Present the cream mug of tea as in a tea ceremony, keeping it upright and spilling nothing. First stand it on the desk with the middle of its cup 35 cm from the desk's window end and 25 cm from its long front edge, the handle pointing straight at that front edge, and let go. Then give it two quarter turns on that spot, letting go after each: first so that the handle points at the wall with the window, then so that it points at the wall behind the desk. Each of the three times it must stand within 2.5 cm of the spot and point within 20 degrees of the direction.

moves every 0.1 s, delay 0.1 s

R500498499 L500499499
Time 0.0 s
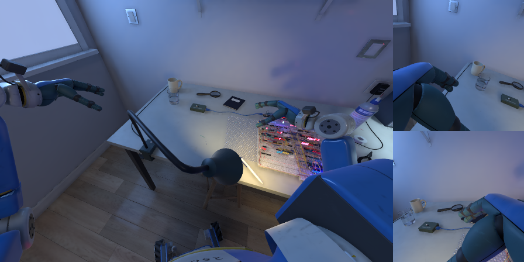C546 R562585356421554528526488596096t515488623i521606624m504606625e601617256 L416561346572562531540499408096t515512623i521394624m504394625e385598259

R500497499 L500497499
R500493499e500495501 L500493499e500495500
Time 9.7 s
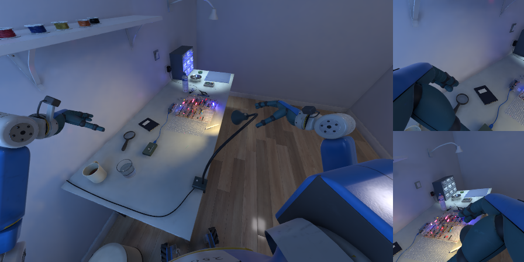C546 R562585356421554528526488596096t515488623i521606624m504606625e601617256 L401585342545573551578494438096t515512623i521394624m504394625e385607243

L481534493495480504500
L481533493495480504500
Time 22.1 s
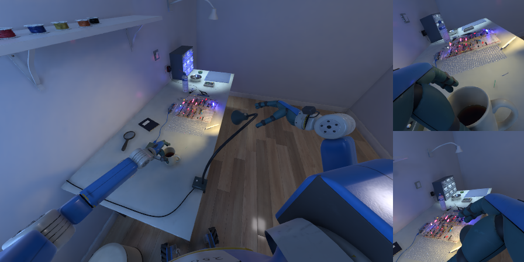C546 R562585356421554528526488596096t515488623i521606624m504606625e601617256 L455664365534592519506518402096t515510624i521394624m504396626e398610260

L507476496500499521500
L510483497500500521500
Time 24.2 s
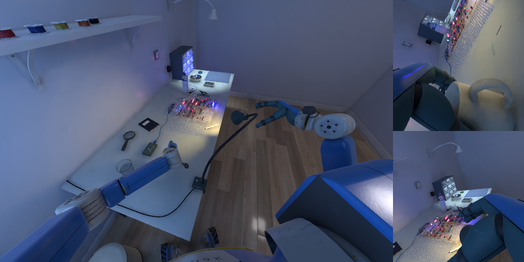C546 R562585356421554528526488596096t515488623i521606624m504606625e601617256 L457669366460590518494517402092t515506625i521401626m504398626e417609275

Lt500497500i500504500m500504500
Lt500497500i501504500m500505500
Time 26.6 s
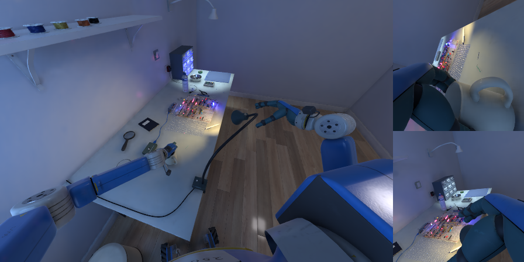C546 R562585356421554528526488596096t515488623i521606624m504606625e601617255 L457666365476589538441517421073t516500625i522413625m504413625e399600272

L499497498500521499500
L499497497500521499500
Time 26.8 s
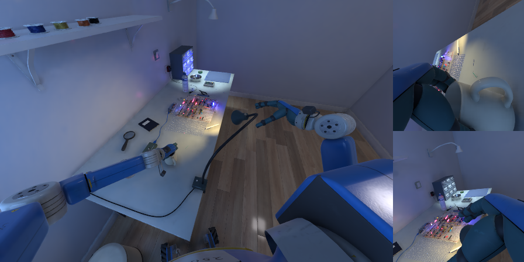C546 R562585356421554528526488596096t515488623i521606624m504606625e601617255 L457666365482589541430517431073t516500625i522413625m504413625e396595274

L498497497500521500500
L499497497500522500500
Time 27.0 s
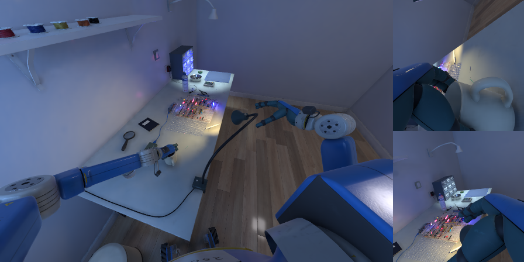C546 R562585356421554528526488596096t515488623i521606624m504606625e601617255 L458666365488589543421518442073t516500625i522413625m504413625e394590276

L498497498499521500500
L499497498499521500500
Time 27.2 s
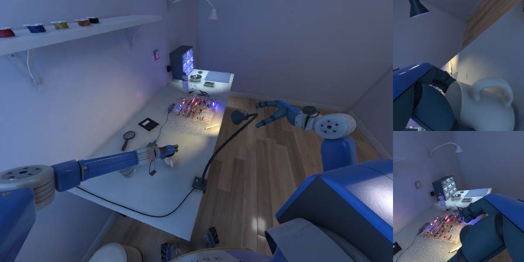C546 R562585356421554528526488596096t515488623i521606624m504606625e601617255 L458666365496589544411517457073t516500625i522413625m504413625e394579282

L499497498500521500500
L498498498500521500500
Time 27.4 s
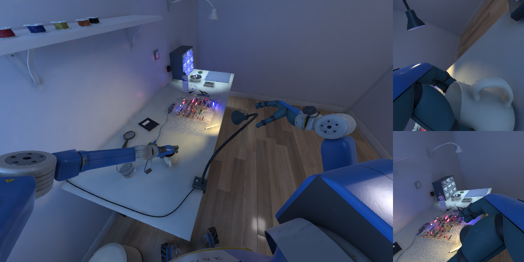C546 R562585356421554528526488596096t515488623i521606624m504606625e601617255 L458667365502589545406517470073t516500625i522413625m504413625e397572287

L498500498500521500500
L498501498499518500500
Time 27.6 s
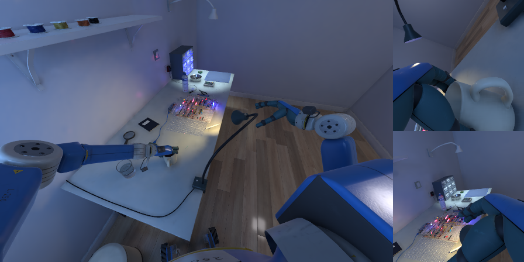C546 R562585356421554528526488596096t515488623i521606624m504606625e601617255 L457667365507589544404517480073t516500625i522413625m504413625e399570289

L499503498499513500500
L500502498500507500500
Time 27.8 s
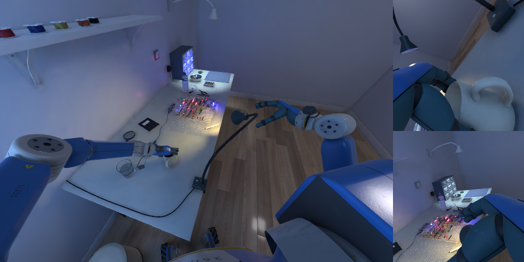C546 R562585356421554528526488596096t515488623i521606624m504606625e601617255 L457668365512590543402517492073t516500625i522413625m504413625e403569292

L500502497
L499500498500501500500
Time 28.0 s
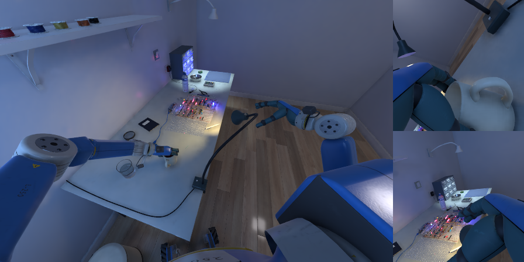C546 R562585356421554528526488596096t515488623i521606624m504606625e601617255 L458669365514590542402517496073t516500625i522413625m504412625e406570292

hold
L499499498
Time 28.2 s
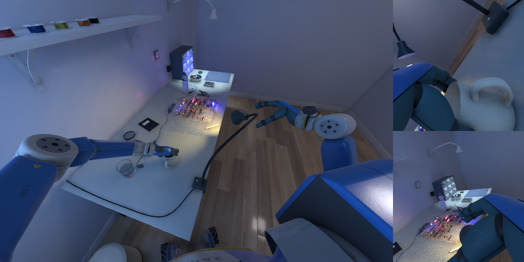C546 R562585356421554528526488596096t515488623i521606624m504606625e601617255 L457669365514590542402517496073t515500625i522413625m504412625e406570293

hold
hold
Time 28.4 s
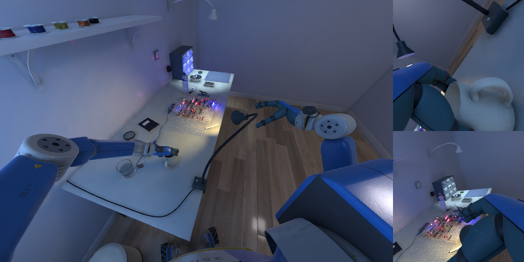C546 R562585356421554528526488596096t515488623i521606624m504606625e601617255 L457669365514590542402517496073t515500625i522413625m504412625e406570293

L499499499t500480500i499512500m500507499
L499499498t500493501i500504500m500502500
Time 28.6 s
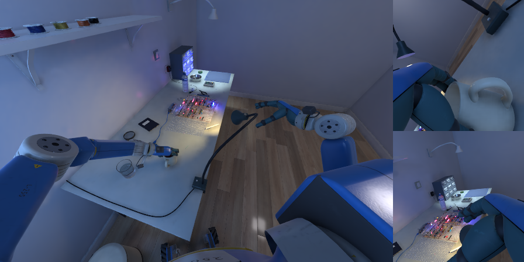C546 R562585356421554528526488596096t515488623i521606624m504606625e601617255 L457669365514590542402517496073t515500625i522412625m504412625e406570293

L499498498t500501500i500499500m500499500
L499497497t500503500i500497500m500497500
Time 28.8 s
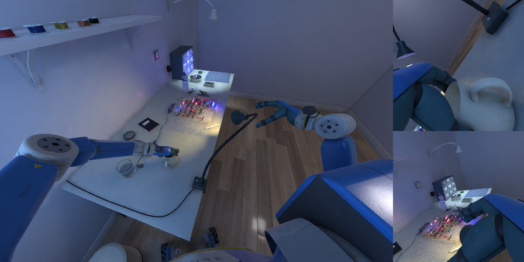C546 R562585356421554528526488596096t515488623i521606624m504606625e601617255 L457669365514590542402517496074t514501625i522412625m504411625e406570293

L498494496t500505500i500495500m500495500
L498489494500499499500t501510498i500487500m500484500
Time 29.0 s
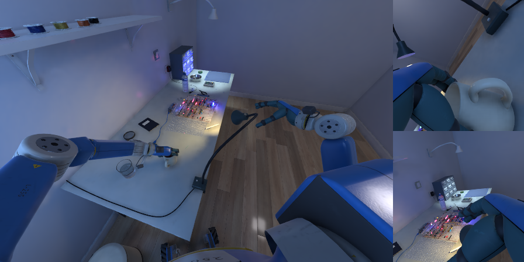C546 R562585356421554528526488596096t515488623i521606624m504606625e601617255 L457668364514590542402517496080t514504625i522409625m504408625e405569293

L498484492500495499500i499490500m500487500
L499480490500491500500t501503499i499493499
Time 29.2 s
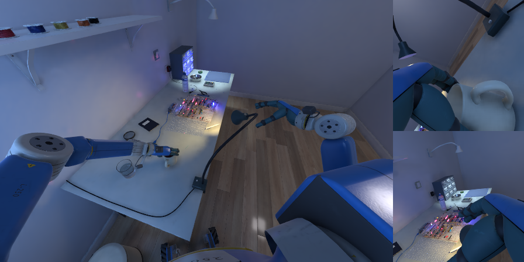C546 R562585356421554528526488596096t515488623i521606624m504606625e601617255 L457667363514590542402518495094t515509624i522400626m504400626e404568292

L499477488500485500500
L501477488500481500500
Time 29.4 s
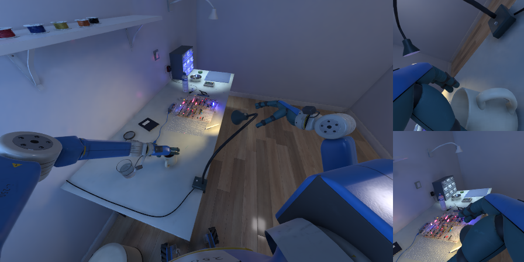C546 R562585356421554528526488596096t515488623i521606624m504606625e601617255 L457663362511590543402517488096t515510623i521397625m504396625e400566291

L503481489500479500500
L505486492500480500500
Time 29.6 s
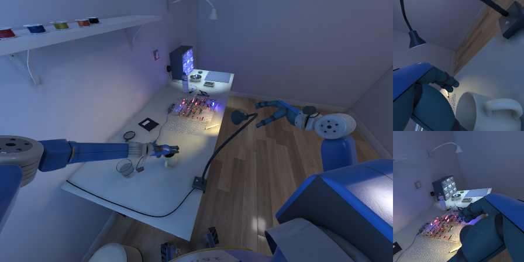C546 R562585356421554528526488596096t515488623i521606624m504606625e601617255 L457659359505590544405517475096t515510623i521397625m504396625e394564287

L506492496500479500500
L505496499500479500500
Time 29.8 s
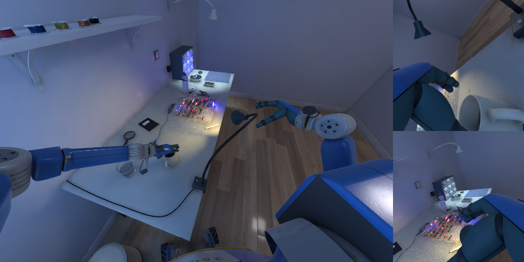C546 R562585356421554528526488596096t515488623i521606624m504606625e601617256 L458656358499590544409517462096t515510623i521397625m504396625e389568282

L504498500501478500500
L505499501501478500500e506538486
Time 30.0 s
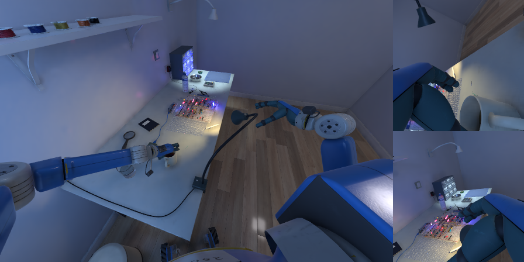C546 R562585356421554528526488596096t515488623i521606624m504606625e601617256 L459656359492590543416517449096t515510623i521397625m504396625e387576278

L505499501501478500500
L505498502501479500500
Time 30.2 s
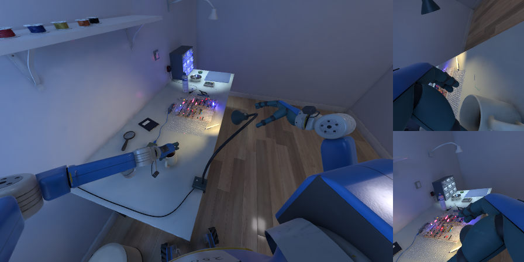C546 R562585356421554528526488596096t515488623i521606624m504606625e601617256 L460656359486590541424517437096t515510623i521397625m504396625e388584274

L505498501500479500500
L505498502500479500500
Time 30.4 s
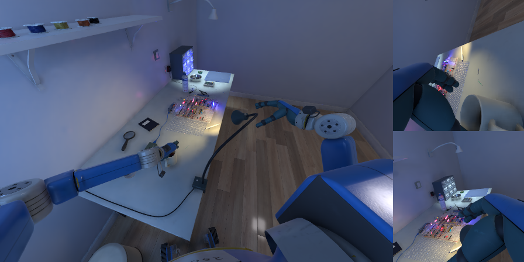C546 R562585356421554528526488596096t515488623i521606624m504606625e601617256 L460656359480590539434518427096t515510623i521397625m504396625e391589273

L504498503501478500500
L504499503501478501500
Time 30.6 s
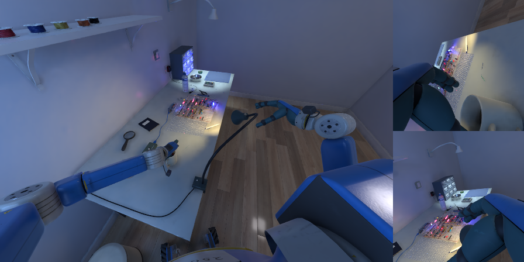C546 R562585356421554528526488596096t515488623i521606624m504606625e601617256 L461656360475590536446517418096t515510623i521397625m504396625e394594273

L504499503500479501500
L504499504500479500500
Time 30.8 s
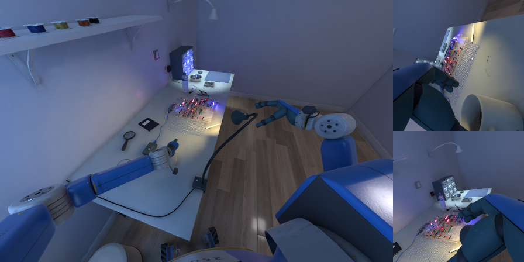C546 R562585356421554528526488596096t515488623i521606624m504606625e601617256 L462656360470590532458517411096t515510623i521397625m504396625e399598274

L503498504500478500500e528510510
L503499504500479500500e529507511
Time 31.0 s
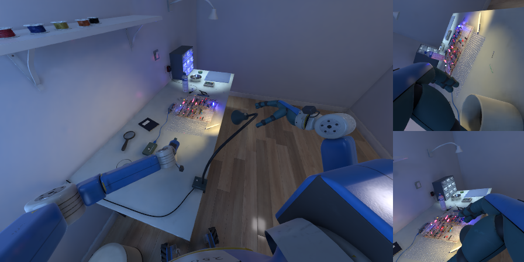C546 R562585356421554528526488596096t515488623i521606624m504606625e601617256 L462656361466590527472517406096t515510623i521397625m504396625e404601275

L502498505500479501500
L502498505500479501500
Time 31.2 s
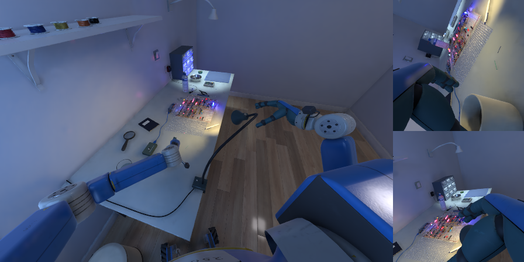C546 R562585356421554528526488596096t515488623i521606624m504606625e601617256 L463656362461590520489517402096t515510623i521397625m504396625e412604278

L502498505501478500500
L501499505501479500500
